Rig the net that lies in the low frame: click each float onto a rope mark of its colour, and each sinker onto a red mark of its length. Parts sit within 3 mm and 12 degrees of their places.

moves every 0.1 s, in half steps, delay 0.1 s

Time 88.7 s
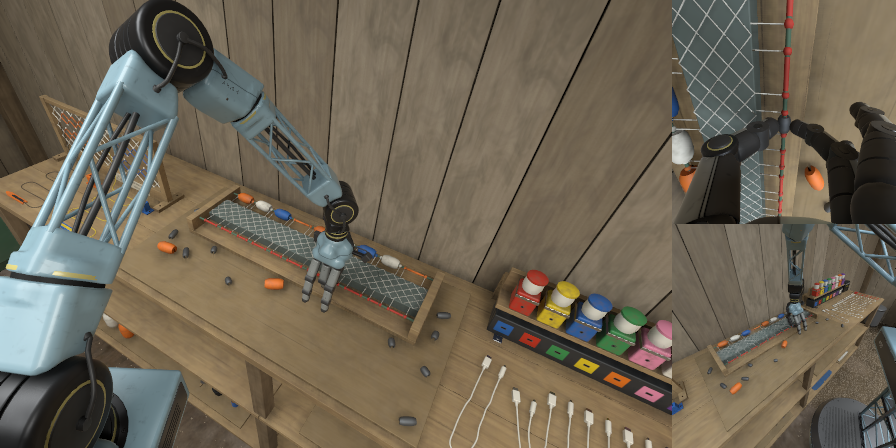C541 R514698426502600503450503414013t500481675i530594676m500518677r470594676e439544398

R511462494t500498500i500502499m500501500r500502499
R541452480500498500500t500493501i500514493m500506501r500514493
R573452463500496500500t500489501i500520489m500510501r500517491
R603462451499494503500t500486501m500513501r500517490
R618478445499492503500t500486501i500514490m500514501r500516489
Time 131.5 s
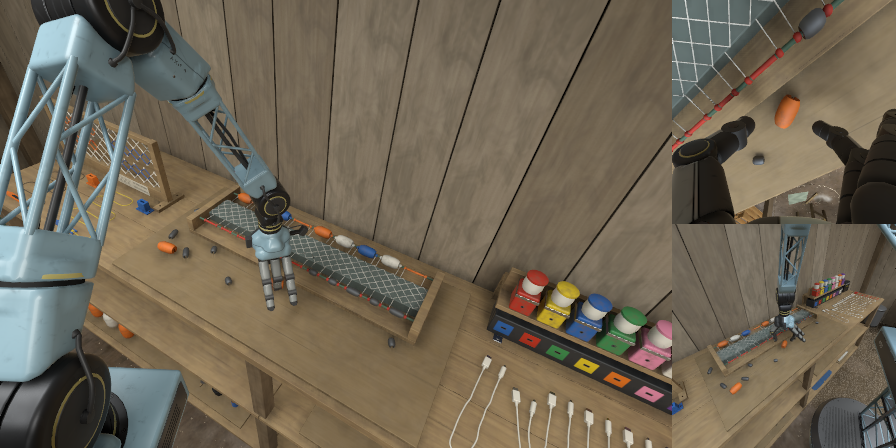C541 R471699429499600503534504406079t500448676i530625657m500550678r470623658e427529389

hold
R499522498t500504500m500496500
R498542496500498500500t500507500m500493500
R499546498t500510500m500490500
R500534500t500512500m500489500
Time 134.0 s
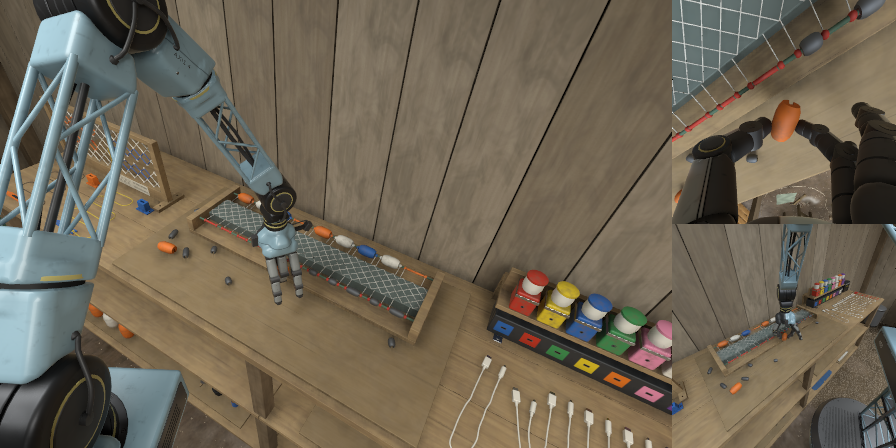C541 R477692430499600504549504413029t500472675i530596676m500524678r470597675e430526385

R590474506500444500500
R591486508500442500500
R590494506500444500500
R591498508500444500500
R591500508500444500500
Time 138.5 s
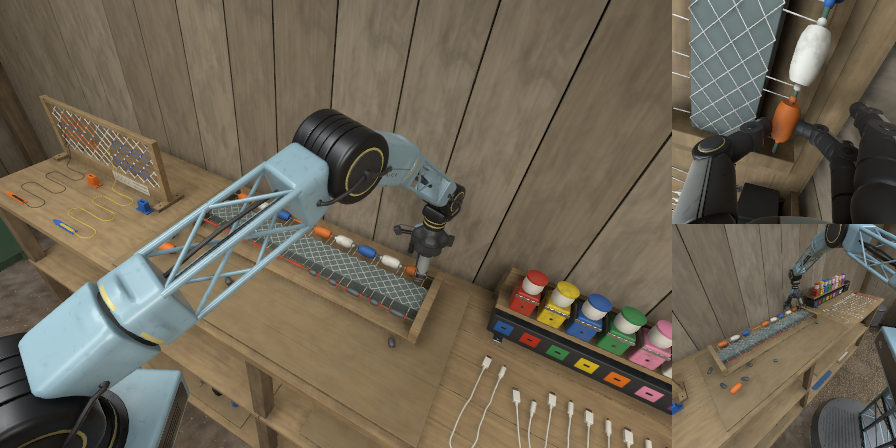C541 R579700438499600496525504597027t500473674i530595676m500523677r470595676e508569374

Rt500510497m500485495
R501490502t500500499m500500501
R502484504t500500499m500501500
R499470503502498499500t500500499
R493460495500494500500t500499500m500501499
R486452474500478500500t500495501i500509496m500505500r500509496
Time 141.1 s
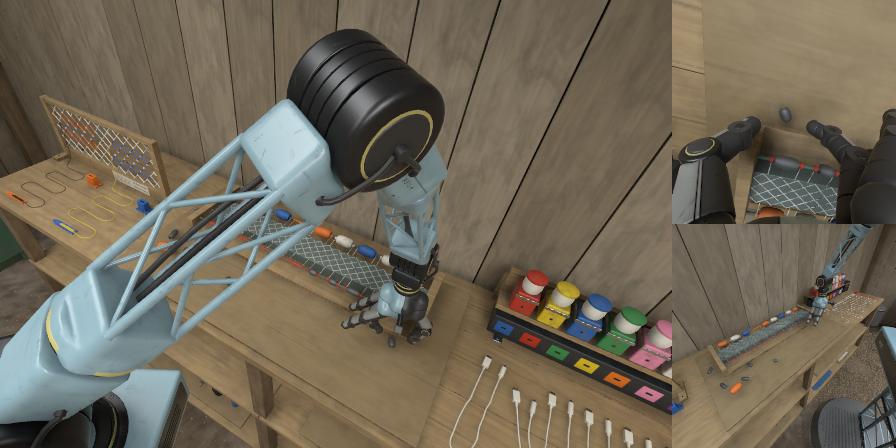C541 R554700384504600499405504532062t500456676i530624657m500542678r470622659e510535335

hold
R499522503500498500500t500502500m500498500r500502498
R498542505t500505500m500495500
R500550504500498500500t500509500m500491500
R499538503500498500500t500511500m500489500r500503497
R497524499t500512500m500488500
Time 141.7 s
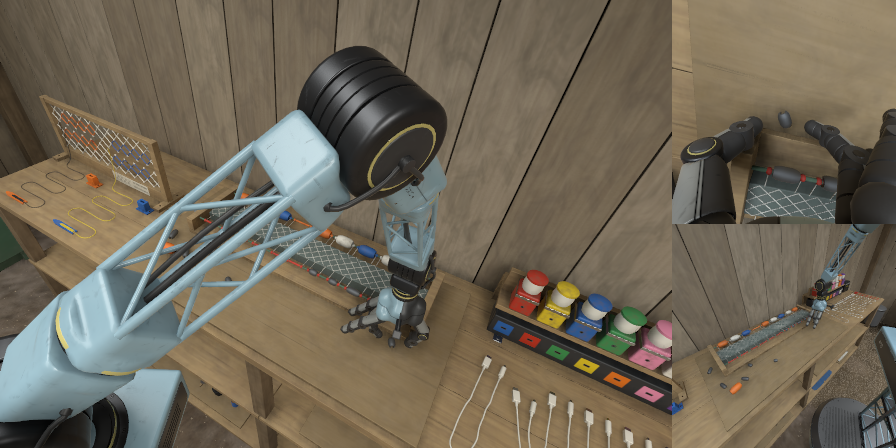C541 R555708385503600499405504531051t500462676i530624657m500536678r470621660e514541339

R500514500t500512500m500488500
Rt500512500m500488500
Rt500512500m500488500
R503504496t500502499m500498499
Rt500505499i500497502m500493498r500502498
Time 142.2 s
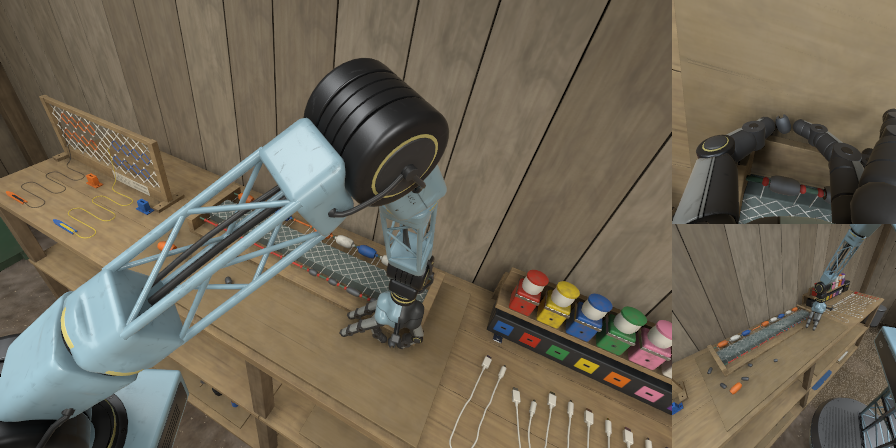C541 R554710385503600499405503531021t500477676i530624657m500521678r470621660e514542339

Rt500507497i500493506m500488496r500498502
Rt500510497i500492506m500485496r500494505
Ri500492506m500487496r500492506
Ri500492506m500488496r500492506
Ri500492505r500494504
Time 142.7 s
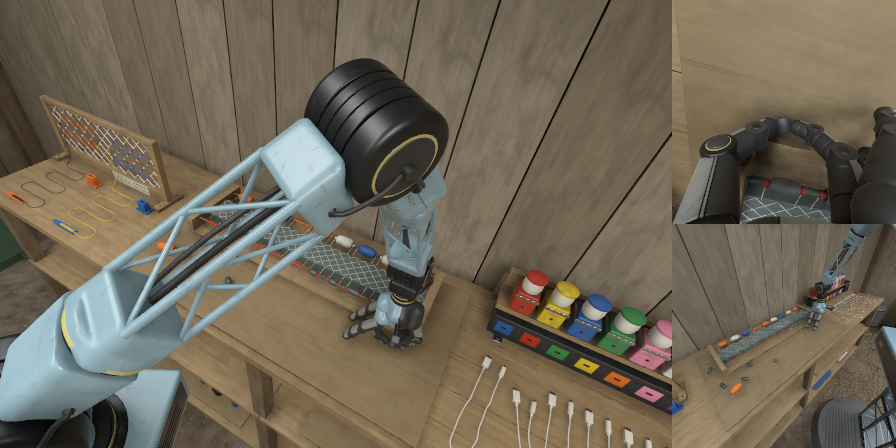C541 R554711385503600499405504531014t500480675i530615664m500517677r470614666e514542339

R500500500i500492505r500494504
R500496500i500492505r500495503
R500488500i500492505r500494503
R498472501i500492505m500488496r500495503
R495456503500498500500t500508497i500491504r500495503
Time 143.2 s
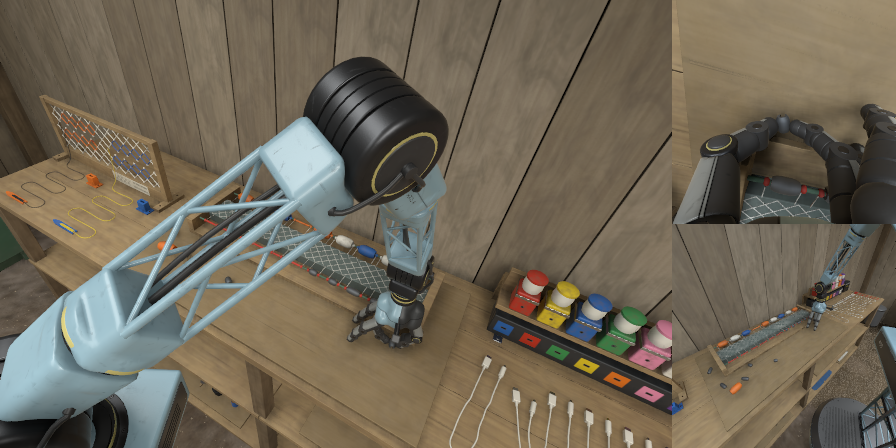C541 R554710385503600499405504531013t500480675i530604671m500517677r470606671e514542339

R479436516500492500500i500493503r500494503
R460422531500484500500t500509497m500488495r500497502
R436430550500474500500
R419450564500466500500i500499501r500498501
R411474571498464501500r500500499
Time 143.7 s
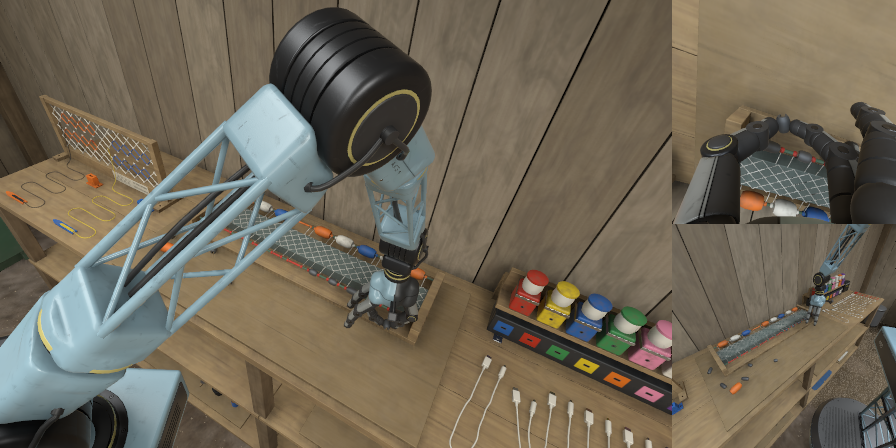C541 R544693392504600500402504517013t500481675i530595676m500517677r470600675e503529337

R409486572498464501500
R408494573501462502500t500508497r500499500
R408498573501462502500r500496502
R408500573500462500500
R407500576500462500500
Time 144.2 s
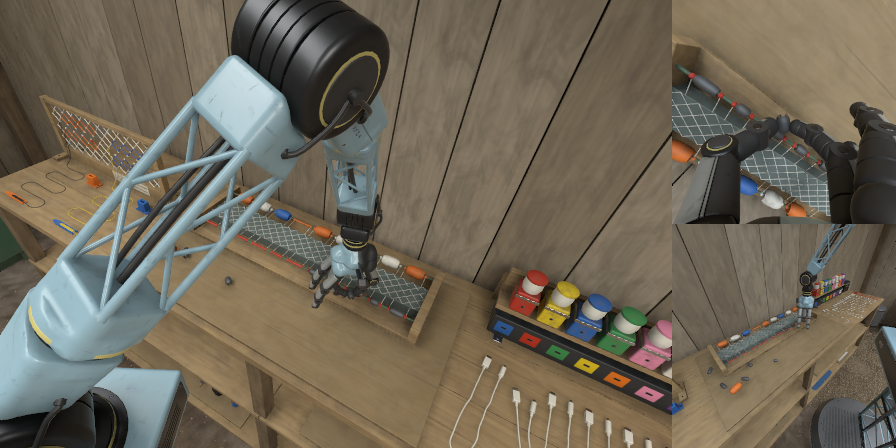C541 R523690409504600500401504486013t500481675i530595676m500517677r470598675e497527345

R407500576501462502500
R407500576501462502500
R408500573500462500500
R406500574500462500500
R408500573501462502500
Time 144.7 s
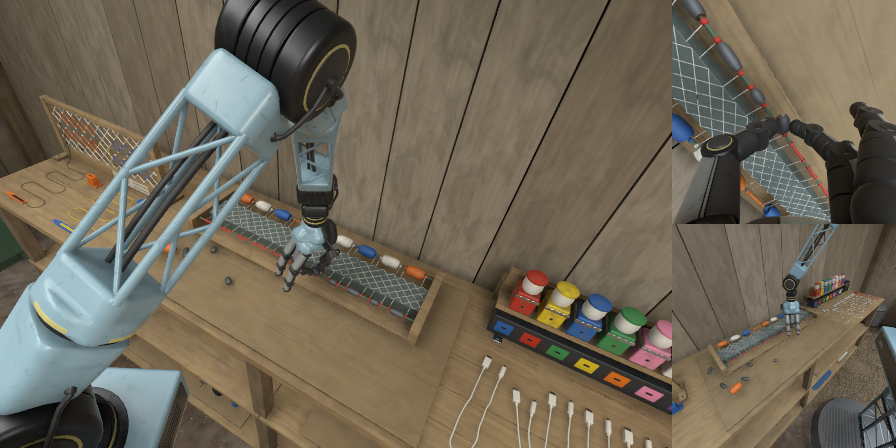C541 R498690429503600501412504453013t500481675i530595676m500517677r470596676e489529358

R409502572501464502500
R415506569500466500500
R422508562502468499500
R442512545503476501500
R466514525501486502500
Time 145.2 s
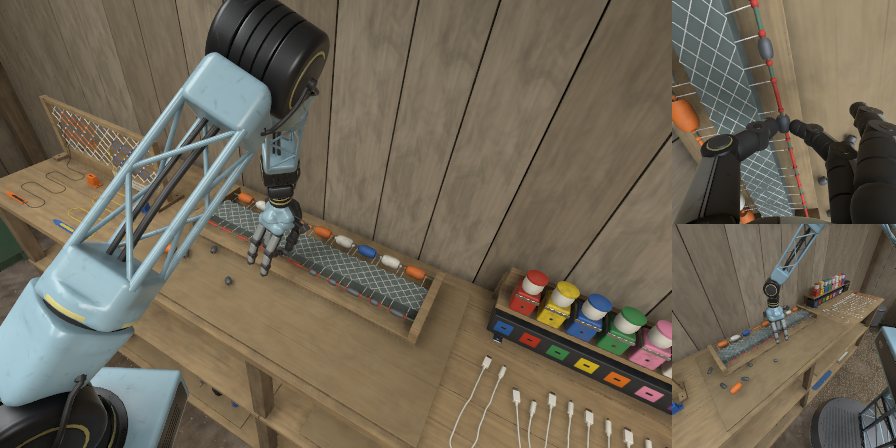C541 R474692448503600502433504426013t500481675i530595676m500517677r470596676e483535372

R486512512
R496510505
R500504500502500499500
hold
hold
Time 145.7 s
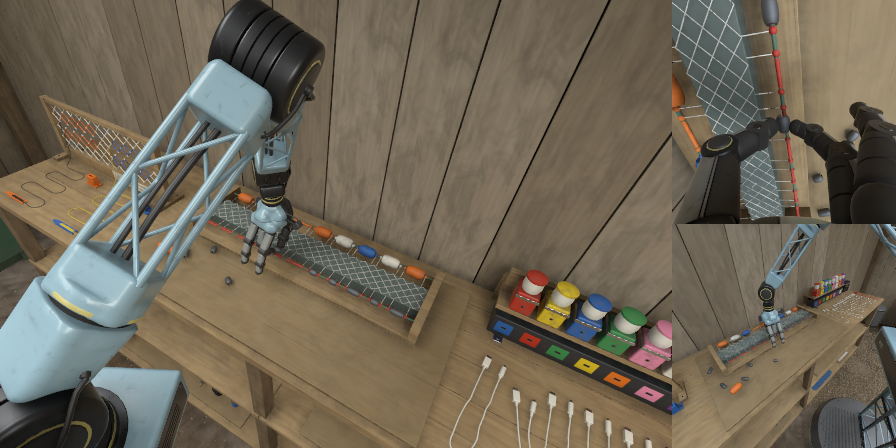C541 R471694451502600503436504423013t500481675i530595676m500517677r470596676e482537374

hold
hold
hold
R504498498
hold
hold
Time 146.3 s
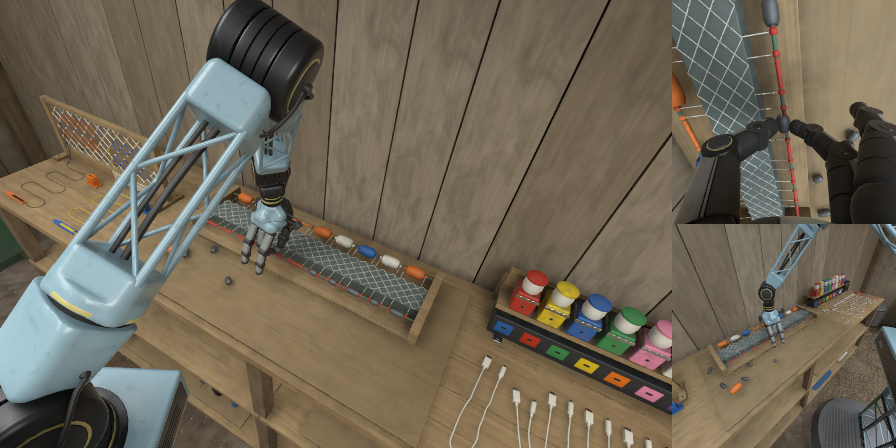C541 R471694451502600503436504423013t500481675i530595676m500517677r470596676e482537374

hold
R496508502t500512496i500502499m500482493r500501499
R494516501500502500500t500523490i500506497m500466482r500505497
R494522501t500534481i500505498m500451467r500504498
R498524501i500501499r500501500
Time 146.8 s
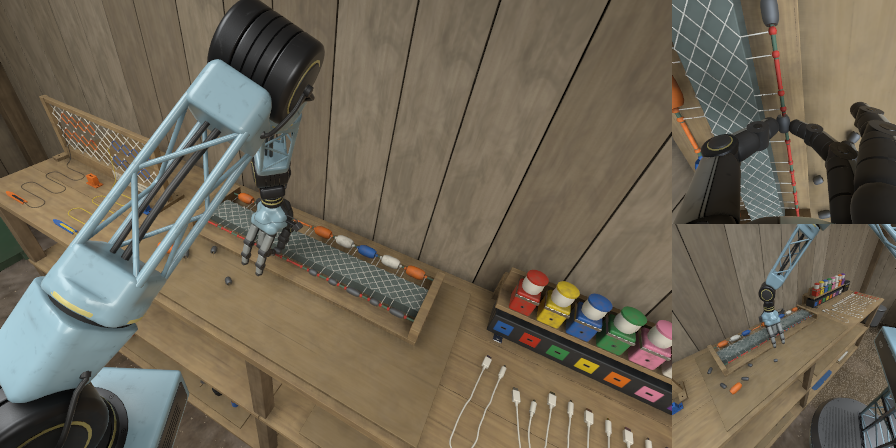C541 R471696451502600503435504424011t500482675i530598675m500516677r470598675e482539375

R500526500i500497501r500497501
R500526500t500532483m500453469
R500528500i500498501r500497501
R502536499t500532483i500498501m500451467
R499536498t500533482m500450467
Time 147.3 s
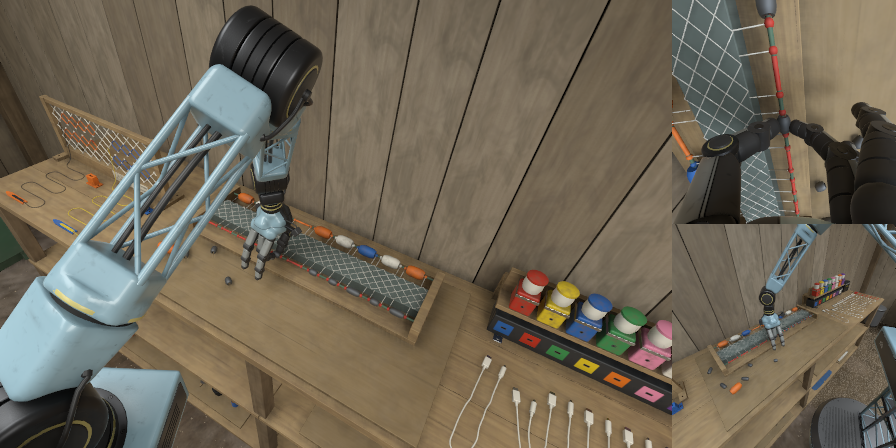C541 R470700451503600504436505424010t500484674i530596676m500517677r470595676e482541378

R499534498
R499518498
R499504498
R499498498
R499496498
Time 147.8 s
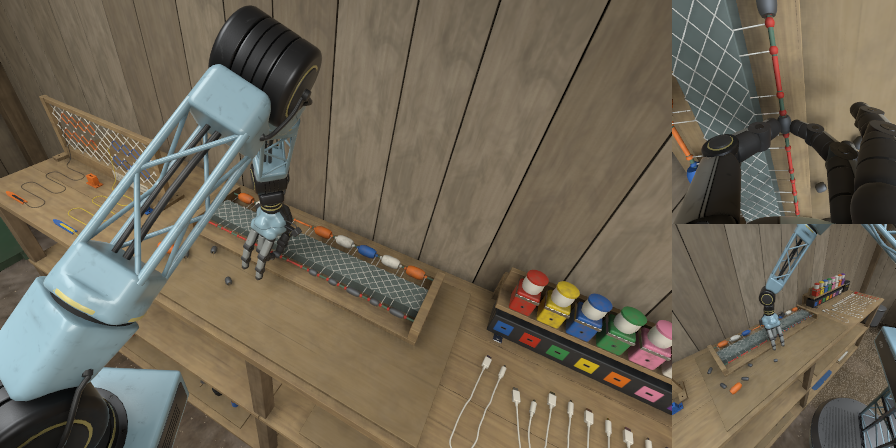C541 R470700451503600503436504424010t500484674i530595676m500517677r470595676e482540377

hold
hold
hold
R502500499t500526487m500461477
Rt500509497m500486495
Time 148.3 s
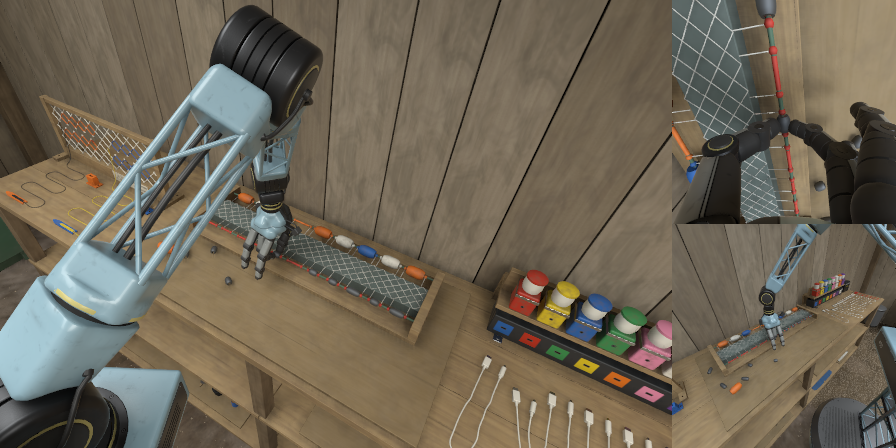C541 R470699451502600503436504424008t500483674i530595676m500515676r470595676e482540377

R502498499t500499500m500501500
R502490499500502500500m500501500
R498476496t500499500m500501500
R486464491500506500500t500499500m500501500
R457462475500516500500t500495501i500511494m500505501r500511494
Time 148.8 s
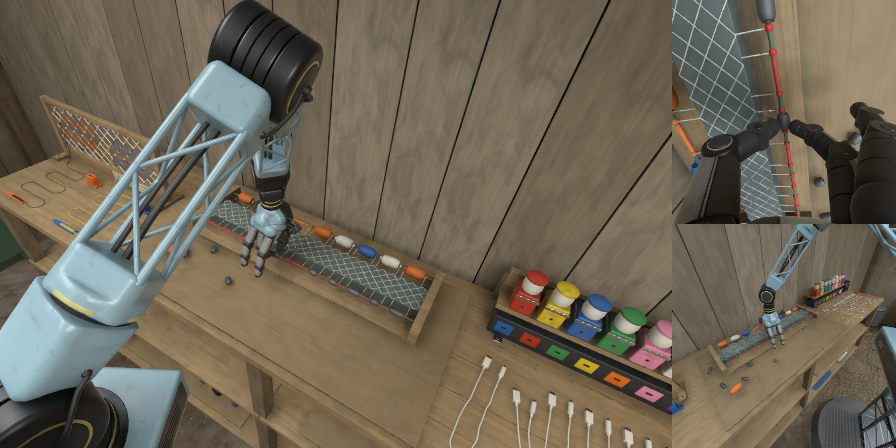C541 R470696450502600503435504424011t500482674i530595676m500517677r470595676e482538375

R425468459500528500500t500490501i500517491m500509501r500520489
R400482445500534500500t500487501i500517490m500512501r500520488
R393496442498538501500t500486501i500516490m500513501r500517488
R399516443498538501500t500486500i500513490m500513500r500511491
R411532448498534501500t500487500i500510492m500512500r500508494
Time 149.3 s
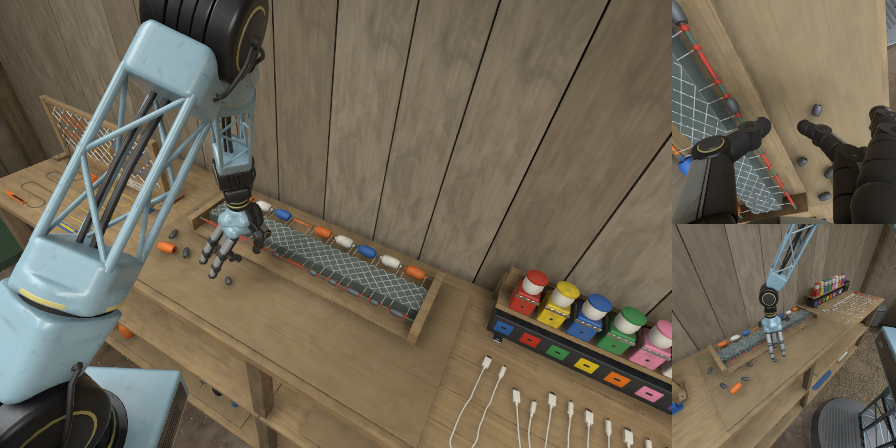C541 R448691438503600502416504445039t500468676i530617664m500531678r470618662e466526374

R440542464498522501500i500505496
R470544482498510501500r500502498
R492532493i500505496
R497516499500500500500i500502498
hold
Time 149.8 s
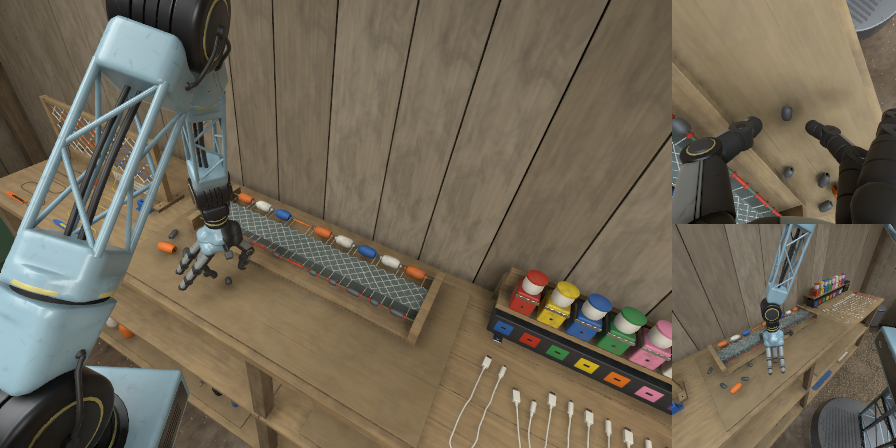C541 R438700432503600501410503458059t500458676i530625657m500540678r470624657e453527381

Ri500501499
Ri500503497
hold
R499504498t500501500i500502498m500498500
R499524498t500505500m500495500
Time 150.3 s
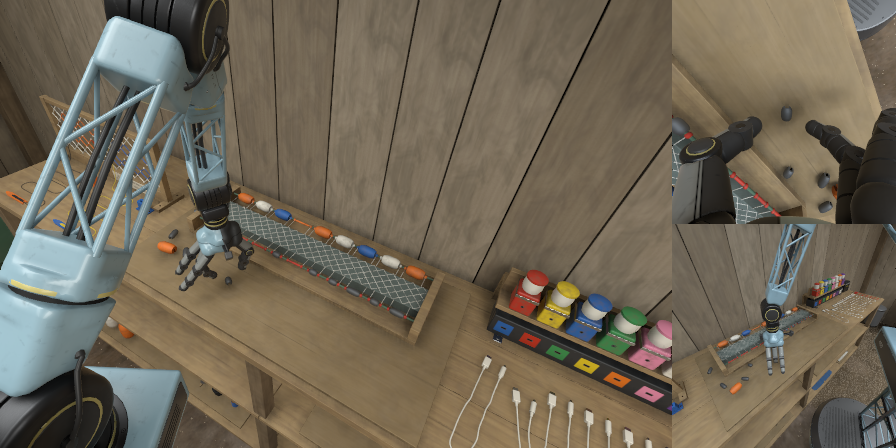C541 R438700432503600501410503457059t500458676i530623659m500540678r470624657e452527382

R497542499t500508500m500491500
R498546501500502500500t500511500m500489500
R500538500t500512500m500488500
R499524498t500512500m500488500
R500514500t500511500m500489500
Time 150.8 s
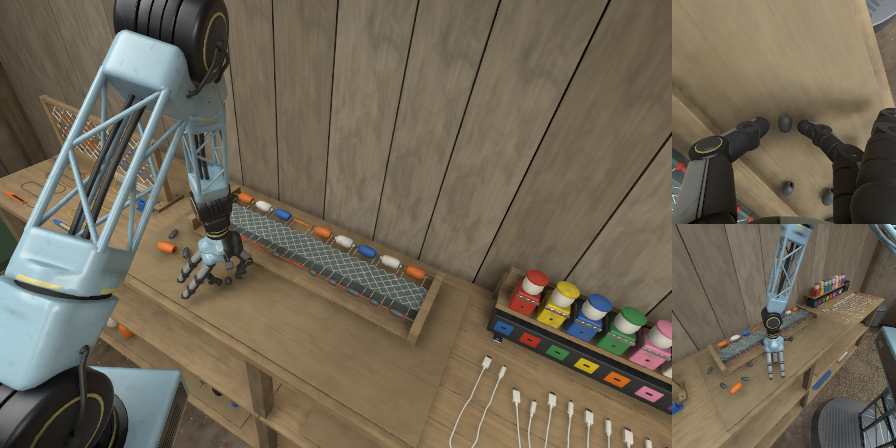C541 R437710431503600501409503458031t500471676i530622660m500525678r470624657e450534388

Rt500512500m500489500
R503506501t500501499m500497499r500500501
Rt500504499i500501499m500492498r500498503
Rt500506497i500496503m500488495r500493506
Rt500509497i500493506m500486495
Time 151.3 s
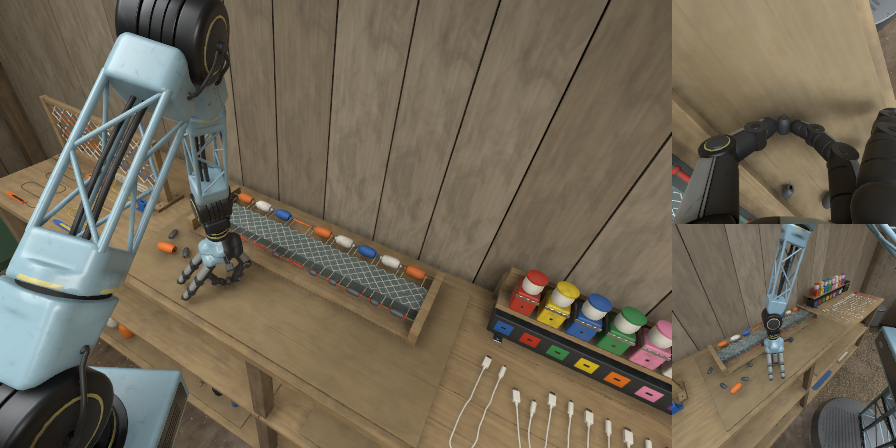C541 R437711431503600501409503458014t500479675i530619662m500516677r470622660e450534389

Ri500492506m500488496r500490508
R500496500i500494504r500494504
R500488500i500495503r500496503
R498476501i500494504
R497462504500498500500i500493504r500501499
